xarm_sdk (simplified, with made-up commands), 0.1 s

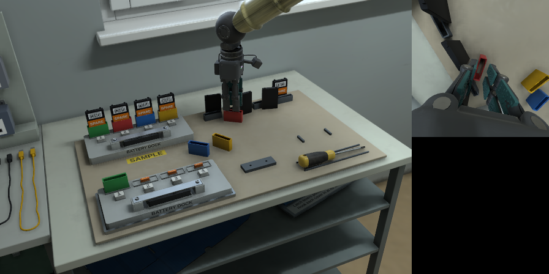R 893 -256 76, 0 0 -100, -55 84 0, 23. Base. Camera 71 503 667, 66 -52 -54, -64 -76 -5
arm.set_servo_cartesian([892.5, -256.3, 76.1, -179.8, 0.1, -146.7])
arm.set_gripper_position(178)
base.move(0.0, 0.0, 0.0)

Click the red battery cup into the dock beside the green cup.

arm.set_servo_cartesian([892.2, -255.9, 57.9, -179.7, 0.1, -146.7])
